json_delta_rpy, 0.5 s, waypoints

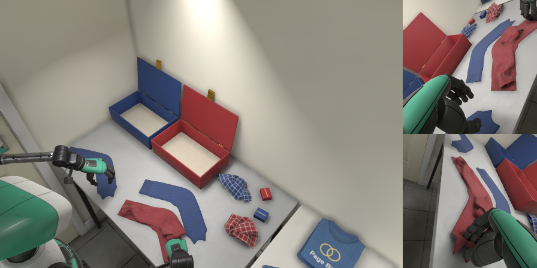R 385 -155 16, 0 1 -100, 50 87 0, 12, tips 15 32 124, 21 58 125, 4 59 125, -12 60 122, -28 60 110. L 385 257 125, 1 1 -100, -86 52 -1, 40, tips 15 -20 124, 21 -75 126, 4 -75 125, -12 -75 122, -28 -77 109. Base. Camera 116 -561 1205, 50 47 -73, 67 -74 -1

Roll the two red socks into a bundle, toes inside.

{"right": {"position": {"x": 0.3, "y": 0.2, "z": -2.1}, "rotation": {"roll": -0.3, "pitch": 0.2, "yaw": 0.0}, "grip": 0.00, "thumb": {"thumb_x": 0.1, "thumb_y": 8.4, "thumb_z": 0.1}, "index": {"index_x": 0.0, "index_y": -10.4, "index_z": -0.6}, "middle": {"middle_x": 0.0, "middle_y": -9.6, "middle_z": 0.1}, "ring": {"ring_x": 0.0, "ring_y": -9.7, "ring_z": 0.1}, "little": {"little_x": 0.0, "little_y": -11.7, "little_z": 0.1}}, "left": {"position": {"x": 0.2, "y": -0.3, "z": 0.0}, "thumb": {"thumb_x": -0.1, "thumb_y": -0.1, "thumb_z": 0.0}, "middle": {"middle_x": 0.2, "middle_y": 0.0, "middle_z": -0.4}, "ring": {"ring_x": 0.0, "ring_y": -0.2, "ring_z": 0.0}, "little": {"little_x": 0.1, "little_y": 0.3, "little_z": -0.1}}}
